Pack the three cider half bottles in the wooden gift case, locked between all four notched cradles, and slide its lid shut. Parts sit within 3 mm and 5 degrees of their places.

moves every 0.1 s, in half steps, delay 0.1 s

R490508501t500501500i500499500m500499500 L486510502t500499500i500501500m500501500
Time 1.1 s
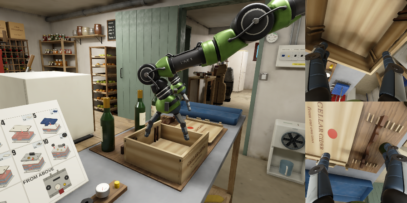C512 R539566509500600500402500522126t500425646i512574647m488574647e597477495 L516566408499600500598501478126t500575645i512426647m488426647e571472391

R489526490503514503500t500502501i500498501m500498501 L475500507499486504500t500497501i500502501m500502501
R490552478509536510500t500507503i500494502m500494502 L455488518497462511500t500491503i500507502m500507502
R491562467510554516500t500502500i500499500m500499500 L437474520498442517500t500497500i500501500m500501500
R490550468505564519500t500510503i500493502m500493502 L428470517499432519500t500491503i500507502m500507502
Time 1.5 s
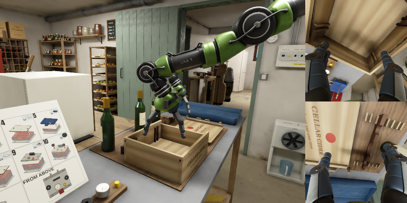C512 R539571507496600503406495534124t500429647i512570648m488570648e599480494 L513563410495600499599505491123t500570647i512430648m488430648e572474391

R492524477499566521500t500499498i500499499m500499499 L429468504503430518500t500501498i500501499m500501499
R493500489493568522500t500500498i500498499m500498499 L433464495506430515500t500499498i500502499m500502499
R498480501487566522500t500499497m500500498 L440460483507428511500i500501498m500501498
R504464509483566521500t500502499i500498499m500498499 L448454474510428508500t500498499i500502499m500502499
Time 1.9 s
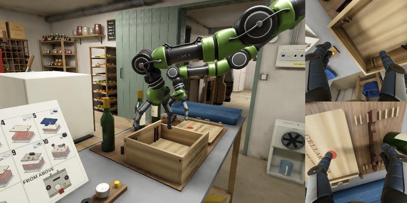C512 R538574504486599507429485568118t500431646i512567648m488567648e611495492 L502556410486599496593515533118t500568646i512433647m488433647e571474388

R511448518480566520500t500504499i500497499m500497499 L457446464512428507500t500496500i500504500m500504500
R518436520478564518500t500504500i500496500m500496500 L465438460514430505500t500495500i500505500m500505500
R523426525473564515500t500505500i500496500m500496500 L471432454516430504500t500495500i500505500m500505500
R528418530470562512500t500506502i500496501m500496501 L477426450517430504500t500495500i500504500m500504500
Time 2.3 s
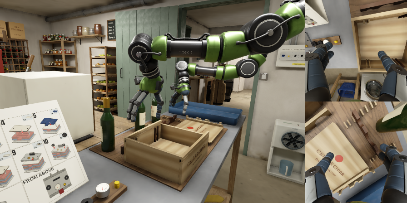C512 R541564507476597502463489592110t500436645i512564647m488563647e625506494 L496545404484599496569514571108t500563646i512438647m488438647e574481382

R531414533466562511500t500514502i500490502m500490502 L482422447519430503500t500495500i500504500m500504500
R534412537466560511500t500503500i500499500m500498500 L485418444519430503500t500498500i500501500m500501500
R537412540463560510500t500507500i500495500m500494500 L487416441520430505500t500492501i500507501m500507501
R540412541461558510500t500498499i500501499m500500499 L491414440522430505500t500496500i500504500m500504500
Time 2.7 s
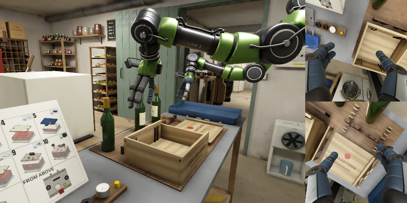C512 R547548512469595493500508600096t500444647i512558648m488557648e637512496 L494530395483598500533506594100t500558646i512441647m488441647e579488374

R542412541459558511500t500500499i500498499m500498499 L493414442522430507500t500496500i500504500m500504500
R544412542459556511500t500500499i500498499m500498499 L493412442524430506500t500497499i500503499m500503499
R546414544457556511500t500502499i500497499m500496499 L495412441524432506500t500496500i500504500m500504500
R549414545457556511500t500501500i500501500m500499500 L495412441524432506500t500496500i500504500m500504500
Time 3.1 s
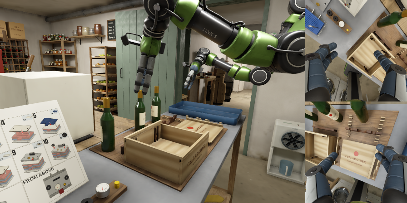C512 R555532520458589483533532589092t500445646i512555647m488554647e648516497 L493513385478597505490493599088t500552646i512447647m488447647e584493368

R551416545455556512500t500509500i500494500m500493500 L497414441526432506500t500495500i500505500m500505500
R551416545455554512500t500504500i500496500m500496500 L499412440527432508500t500495500
R553416544456554513500t500504500m500495500 L499412440527434509500t500495500i500505500m500505500
R555416546456552513500t500503500i500498500 L499412442527434509500i500505500m500505500
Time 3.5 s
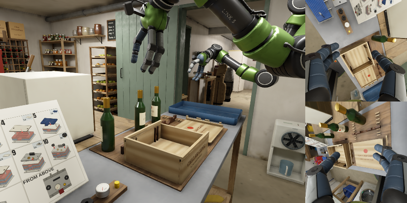C512 R565516527445580476555556561081t500451646i512551647m488549646e657518496 L493497375470595510452476584078t500547646i512452647m488452647e587496362

R557418545455552516500t500510499i500493500m500493500 L498432453523448509500t500497500i500502500m500502500
R557418545453550516500t500503500i500496500m500497500 L497462472514470505500t500491499i500506500m500506500
R559420545453550518500t500501500i500495500m500497500 Lt500499500i500501500m500501500
R559420545453548518500i500496500 Lt500502500i500501500m500501500
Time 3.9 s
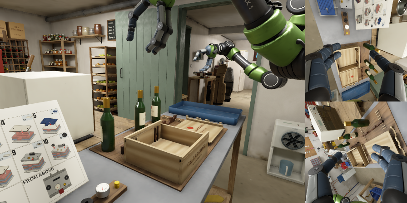C512 R575500536430567475563574523071t500457645i512546647m488544646e665520492 L494485368463592512432464564066t500540645i512457647m488457647e588497359

R546438535463538516500i500497500
R525464518m500499500
hold
R496500499498502501500
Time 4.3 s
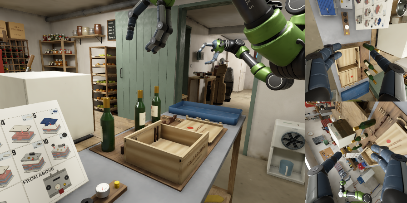C512 R583490542420556478558581495070t500456645i512544647m488544647e670521489 L494485368463592512432464564070t500544645i512457647m488457647e588497359

hold
hold
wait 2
R493506496 L493508496
hold
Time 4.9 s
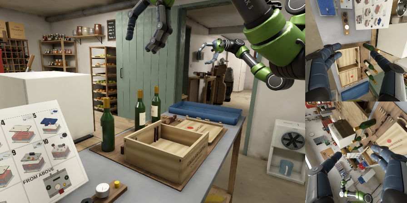C512 R583490542420555478558582494070t500456645i512544647m488543647e670521488 L493485368463592512432464564070t500544645i512457647m488457647e588497359

L491508496
hold
hold
hold
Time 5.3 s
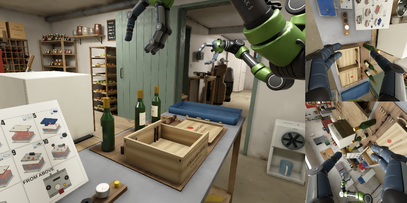C512 R582490542420555478558582495070t500456645i512544647m488543647e670521488 L493486368463592512432465564070t500544645i512457647m488457647e588497359

hold
B502505501
B507514504
B512525507
B516534509
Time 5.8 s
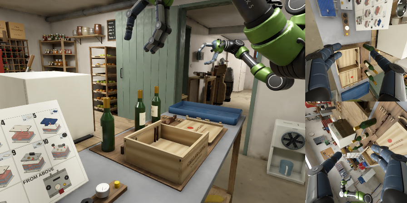C512 R581491540420555477557582495070t500456645i512544647m488543647e668521486 L492485366463592511432465564070t500544645i512457647m488457647e587496356

B519542511
B523549513
B525555515
B526562518
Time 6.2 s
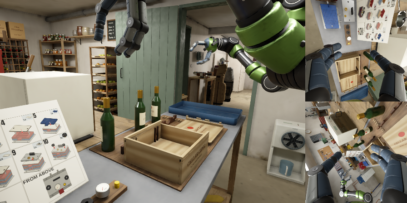C512 R563489518421556476558581497070t500456645i512543647m488543647e655521471 L479487341463592512430464561070t500544645i512457647m488457647e578497341

B526561514
B527558514
B527556515
B526553515
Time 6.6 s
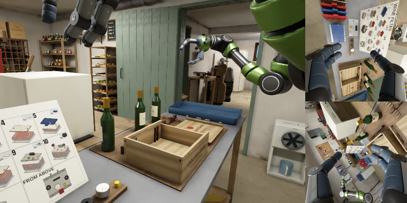C512 R543491491422555471558581499070t500456645i512543647m488543647e634521448 L469486311462592508427465558070t500544645i512457647m488457647e564497313

B523549513
B519543512
B515535509
B512524506
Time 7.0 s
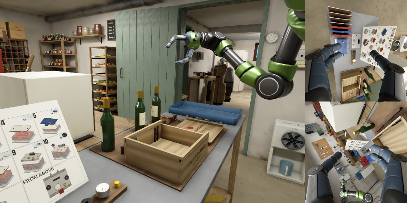C512 R525490464423556468558581502070t500456645i512543647m488543647e619521426 L458487280462592508424464555070t500544645i512457647m488457647e555497289

B508515504
hold
hold
hold
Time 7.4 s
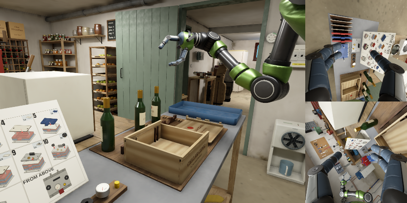C512 R518491457424556467558581503070t500456645i512543647m488543647e615521417 L454487272462592507423465554070t500544645i512457647m488457647e552498279

hold
hold
hold
hold
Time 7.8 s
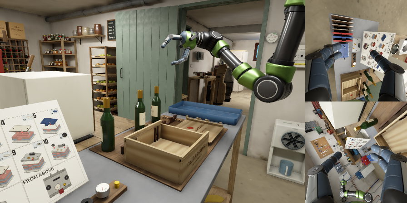C512 R520491457424555467558581503070t500456645i512543647m488543647e615521417 L455486273462592507424465554070t500544645i512457647m488457647e552497279

hold
R508496497
hold
hold
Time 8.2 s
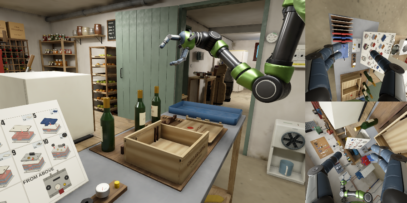C512 R519491457424556467558581503070t500456645i512543647m488543647e615521417 L455487272462592507424465554070t500544645i512457647m488457647e552498279

hold
hold
R508540537498512486500t500505500i500495500m500495500 L517514542511506493500
R519580576499524474500t500509500i500491500m500491500 L536528583522514485500
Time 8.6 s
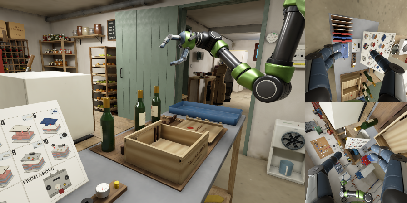C512 R519491457424556467558581503070t500456645i512543647m488543647e615521417 L455487272462592507424465554070t500544645i512457647m488457647e552498279

R524608604498532464500t500512500i500488500m500488500 L549538615530518480500
R525616614498534462500t500512500i500488500m500488500 L550538625530520480500
R525618614498534462500t500512500i500488500m500488500 L551540627532520478500
R525620614497534460500t500511500i500488500m500488500 L550540625532520478500
